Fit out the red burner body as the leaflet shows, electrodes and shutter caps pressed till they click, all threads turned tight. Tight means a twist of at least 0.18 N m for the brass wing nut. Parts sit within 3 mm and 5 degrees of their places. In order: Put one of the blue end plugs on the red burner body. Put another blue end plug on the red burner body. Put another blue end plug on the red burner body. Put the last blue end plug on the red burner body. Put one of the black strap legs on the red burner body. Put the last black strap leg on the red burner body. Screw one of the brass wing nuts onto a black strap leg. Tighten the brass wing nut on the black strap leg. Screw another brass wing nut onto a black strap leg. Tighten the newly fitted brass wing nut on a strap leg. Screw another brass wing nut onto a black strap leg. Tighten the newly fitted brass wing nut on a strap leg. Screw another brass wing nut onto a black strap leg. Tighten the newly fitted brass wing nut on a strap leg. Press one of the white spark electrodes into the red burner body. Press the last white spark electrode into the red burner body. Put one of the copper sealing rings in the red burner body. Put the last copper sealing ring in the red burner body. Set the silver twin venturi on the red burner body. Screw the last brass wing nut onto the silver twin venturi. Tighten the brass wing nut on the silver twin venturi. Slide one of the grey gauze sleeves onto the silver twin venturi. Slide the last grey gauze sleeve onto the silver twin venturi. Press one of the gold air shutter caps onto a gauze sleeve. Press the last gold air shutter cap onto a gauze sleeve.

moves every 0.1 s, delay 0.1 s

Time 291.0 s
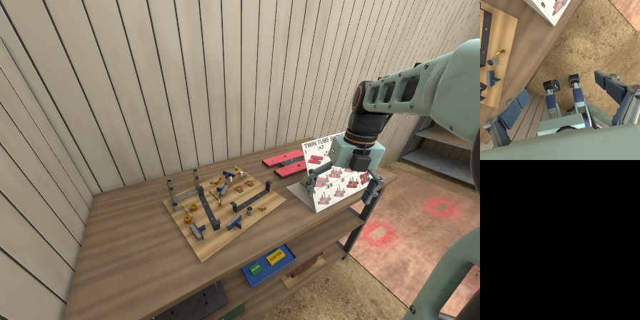C532 R569590340500600500599500483138e542508257 E510531

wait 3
R500501500e500495501
Re500491501
Re501490502
Re501489502
Re501487502
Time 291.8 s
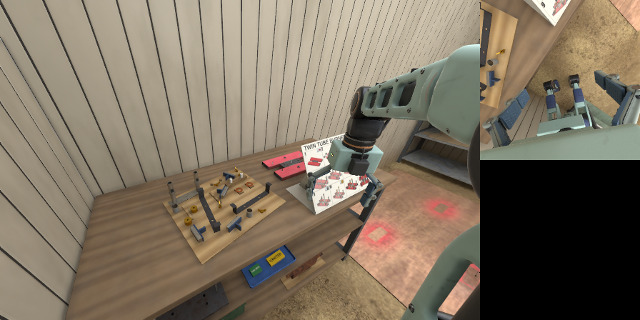C532 R569594340500600500599500483138e542507257 E510531

Re501485503
Re501484504
Re501482504
Re501481505
Re502481506
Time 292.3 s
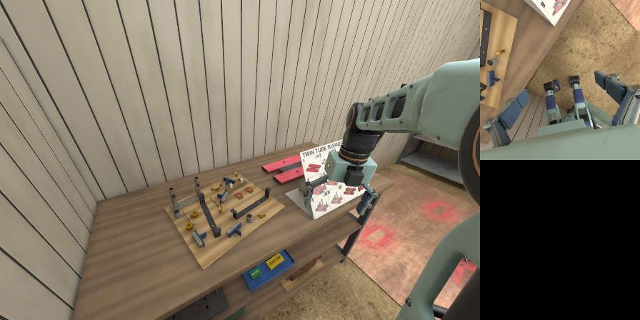C532 R569603340500600500599500483138e542507260 E510531

Re502481506
Re502481506
Re502481507
Re502481508
Re503481508
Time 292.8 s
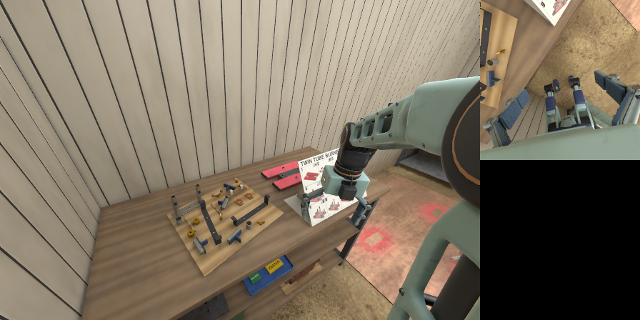C532 R569614339500600500599500483138e543509263 E510531

Re503481508
Re503481509
Re503482509
Re503483509
Re502485509
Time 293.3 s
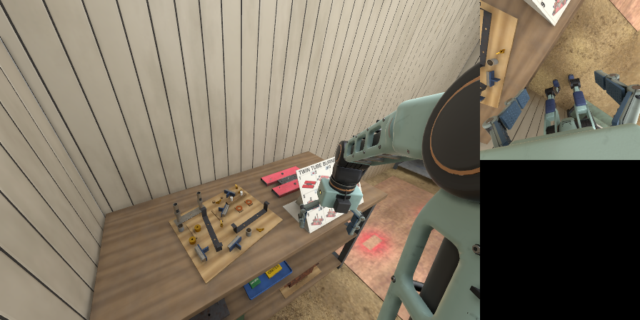C532 R569625340500600500599500483138e545510268 E510531

Re502487508
R500499500e502489506
Re502491505
R500499500e502492504
Re501494503
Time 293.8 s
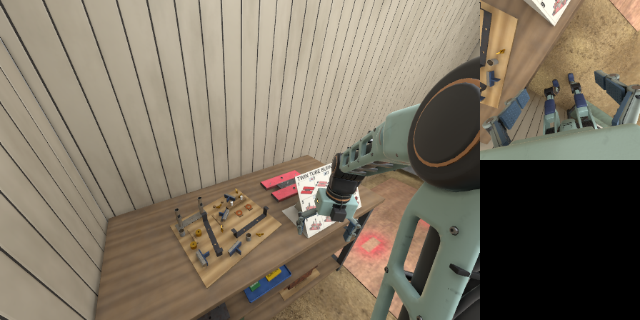C532 R569634339500600500599500483138e547511273 E510531

hold
hold
hold
hold
B501500502
B503499512
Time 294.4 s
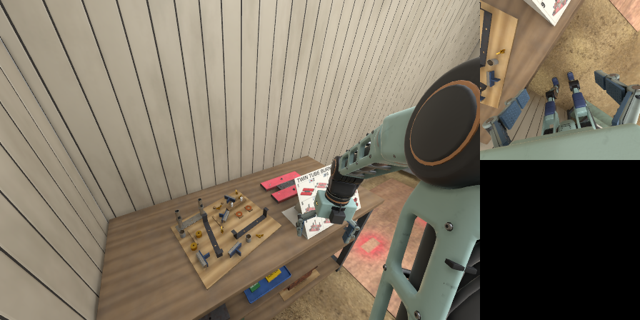C532 R569635339500600500599500483138e547512273 E510531

B508498528
B512497545
B516497557
B518497563
B518497564
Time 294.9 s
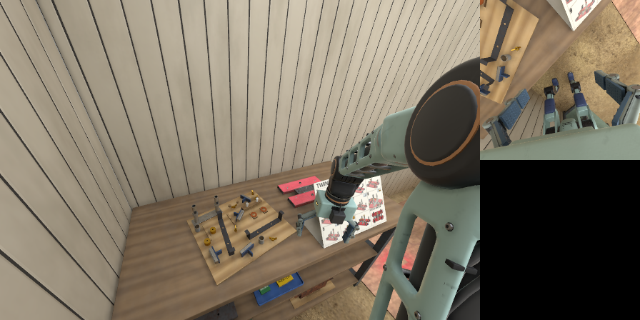C532 R569635340500600500599500483138e547512273 E510531

B517497559
B514497551
B510498537
B505499520
B502499509
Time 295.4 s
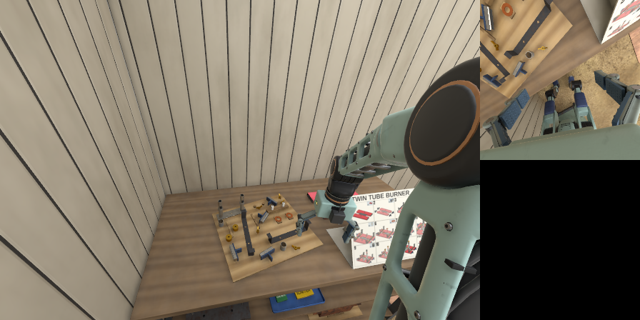C532 R569635339500600500599500483138e547512273 E510531

B504498516
B508495532
B512493548
B515491559
B517491565
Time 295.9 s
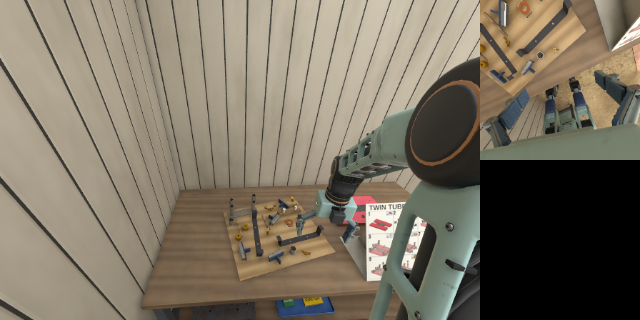C532 R569635340500600500599500483138e547512272 E510531

B517491563
B515492556
B511493545
B507496528
B503498512
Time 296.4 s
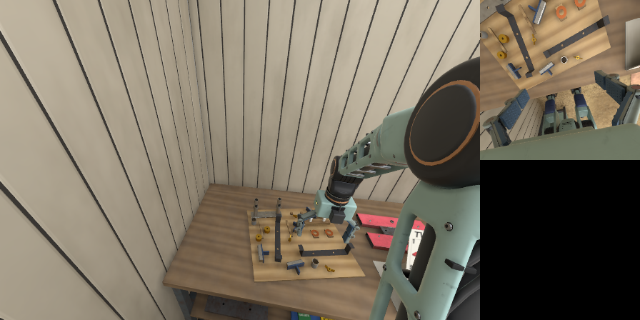C532 R569635339500600500599500483138e547512272 E510531

hold
hold
hold
hold
E499502
E488518
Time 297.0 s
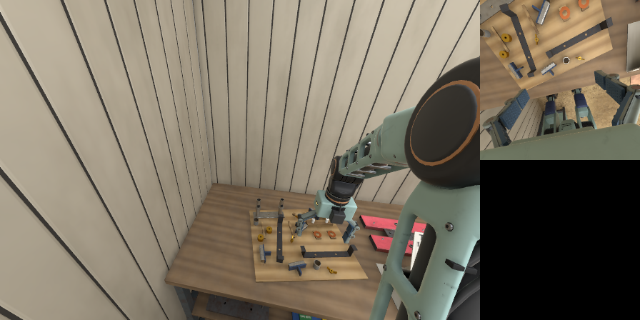C532 R569635339500600500599500483138e547512273 E510531

E470543
E456564
E455565
E468546
hold
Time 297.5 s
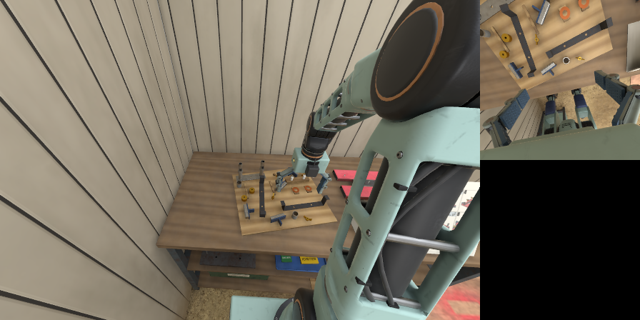C544 R551629350500600500600500497138e539506281 E501544

hold
hold
hold
hold
hold
R501502505500496500460
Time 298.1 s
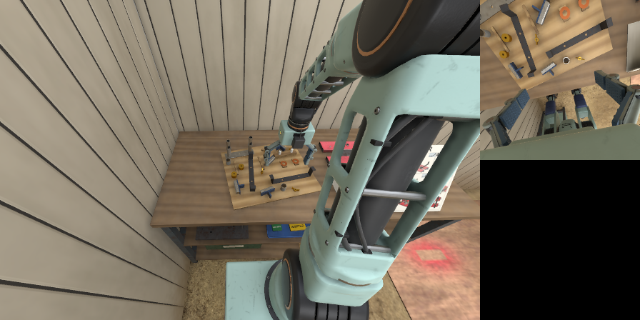C549 R544627354500600500600500503138e535504284 E498548

R502504512500490500460
R503507522500481499460
R504510531501473498460
R506513539501467498460
R507514544501463498460
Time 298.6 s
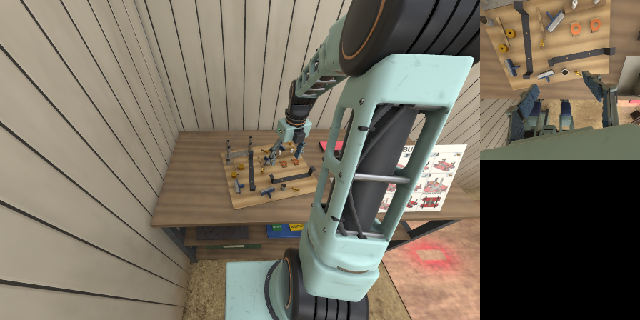C549 R545631365502600501593498536092e537508293 E498548

R507515546500461498460
R506515546500461498460
R506514545501461498466
R506514545501461497500
R507514545501462497500
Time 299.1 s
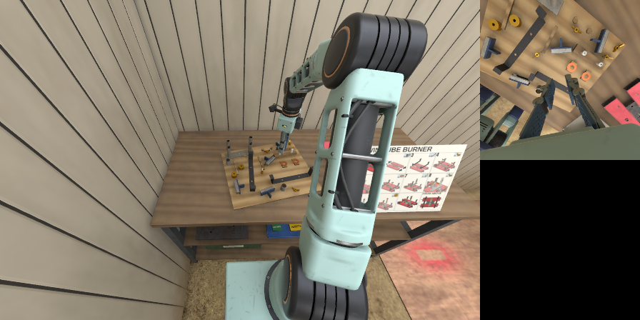C549 R549639391504600502543496590022e544521312 E498548

R506515546500461497500
R507515546500461497500
R506514545500461497500
R506513542499464497500
R505511536499470497500
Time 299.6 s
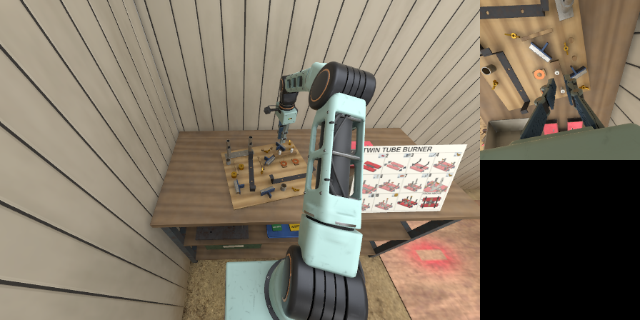C549 R553647418507600504465499594022e550547332 E498548

R503508525500479497500
R501505515501487498500
R501502507501493499500
R501500503501498500500
hold
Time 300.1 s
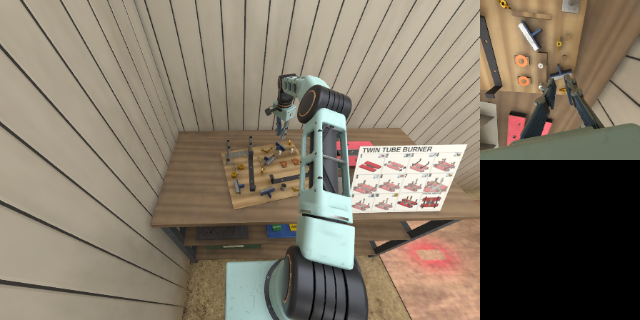C549 R554650425509599505444501583022e549557337 E498548

hold
R500504500
R500508500
R500516499
R500522499501500500500
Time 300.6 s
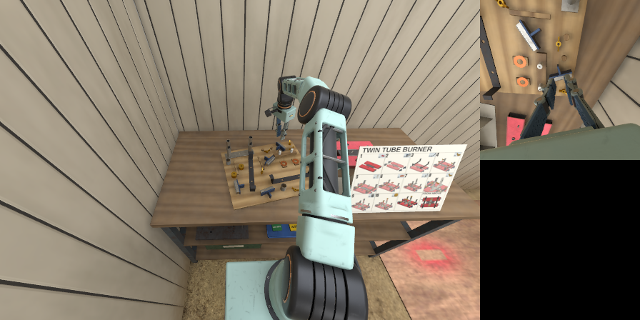C549 R554652425509599506445500583022e549557337 E498548

R500527500
R500529499
R500527499
R500523500
R500519501
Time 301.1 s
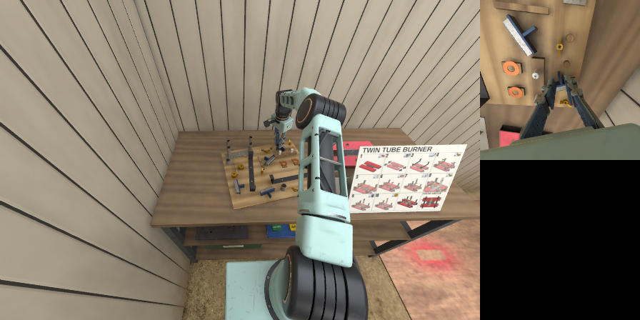C549 R554668425509599506445500583022e550565339 E498548

R500515500
R500510500
R500505500
hold
R499501500
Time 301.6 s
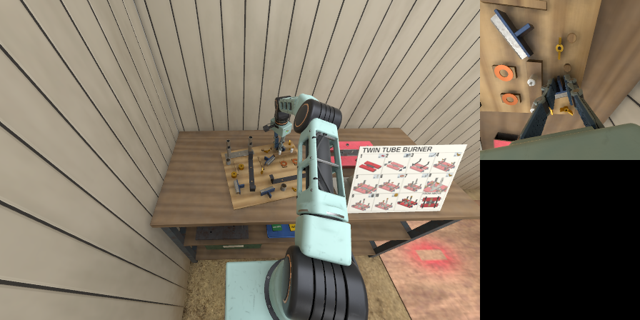C549 R554673425509599506445499583022e550568340 E498548

hold
R500500500500500500478
hold
hold
hold
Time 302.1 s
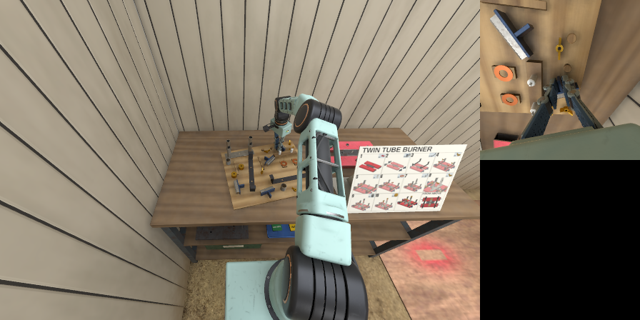C549 R554673425509599506445499583006e550568340 E498548

hold
hold
hold
hold
R500494500
R500485500
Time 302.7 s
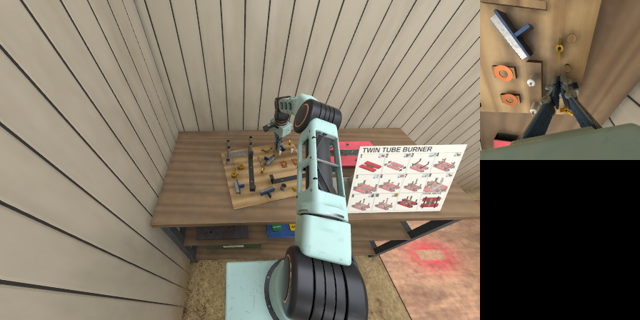C549 R554673425509599506445499583005e549568340 E498548

R500472500
R501462499
R508460496500502500500
R518467491500506500500
R532481484499510501500
